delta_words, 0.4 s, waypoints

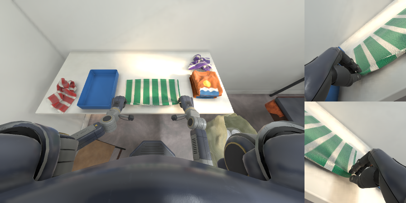R 197 634 331, -1 90 43, -4 -43 90, 0, tips 13 39 125, 23 52 126, 4 54 127, -12 47 121, -27 49 109. L -192 635 329, 2 91 42, -3 42 -91, 0, tips 14 -40 125, 22 -52 126, 3 -53 127, -13 -47 121, -28 -49 109. Base. Head 0 62. Camera 666, 0 88 47, 100 0 0

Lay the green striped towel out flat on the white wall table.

R left 1 down 2t504522492i498488495m501492496r500500500l500500500 L left 1 away 1t502480493i497512495m501507497r500500500l500499500 B500500500
